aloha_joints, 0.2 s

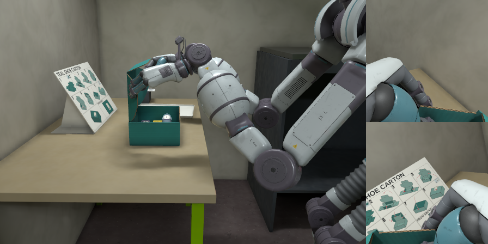R joints 57 13 0 104 17 -70 66, 898 -236 1009, 55 61 -57, 75 -66 1, 0, tips 21 44 153, 29 62 154, 6 67 155. L joints 57 11 -28 115 -21 -91 108, 820 104 1010, 76 -31 -57, -38 -93 0, 1, tips 21 -47 152, 30 -66 153, 6 -71 155. Torso joints 433. Base. Camera 441 1115 1217, 19 -94 -29, -98 -20 1
[0.998, 0.198, -0.482, 2.011, -0.365, -1.594, 1.882, 0.01, 0.021, -0.047, 0.152, 0.030, -0.066, 0.153, 0.006, -0.071, 0.155, 0.994, 0.224, 0.002, 1.807, 0.293, -1.215, 1.144, 0.00, 0.021, 0.044, 0.153, 0.029, 0.062, 0.154, 0.006, 0.067, 0.155, 0.433, 0.000, 0.000, 0.000]

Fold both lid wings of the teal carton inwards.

[1.011, 0.148, -0.551, 1.997, -0.497, -1.701, 1.960, 0.00, 0.024, -0.052, 0.152, 0.030, -0.062, 0.152, 0.006, -0.066, 0.153, 0.953, 0.217, -0.052, 1.889, 0.146, -1.248, 1.294, 0.00, 0.022, 0.046, 0.151, 0.029, 0.057, 0.152, 0.006, 0.063, 0.153, 0.433, 0.000, 0.000, 0.000]
